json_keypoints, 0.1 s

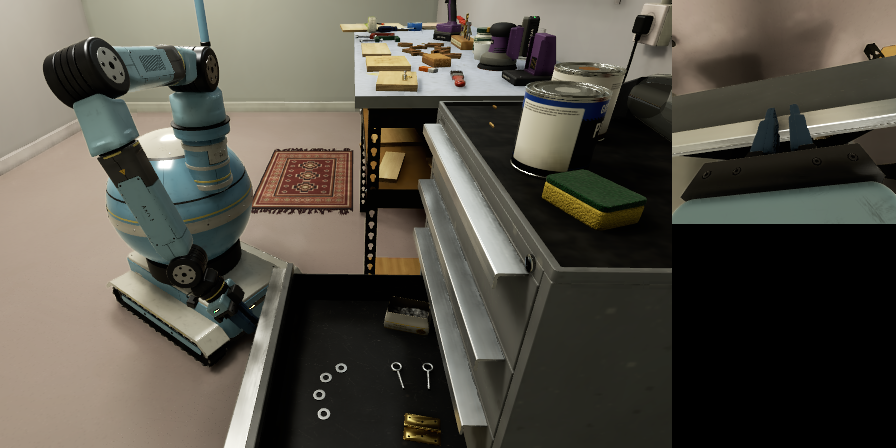R 675 -322 120, 47 33 -82, -57 82 0, 19. Camera 1328 -827 879, -52 69 -51, 80 59 -1
{"arm": {"points": [618.5, -361.1, 218.3, 686.0, -337.7, 119.9, 663.8, -305.9, 119.9]}}

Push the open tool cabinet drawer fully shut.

{"arm": {"points": [643.7, -343.9, 217.8, 711.2, -320.4, 119.5, 689.0, -288.6, 119.5]}}
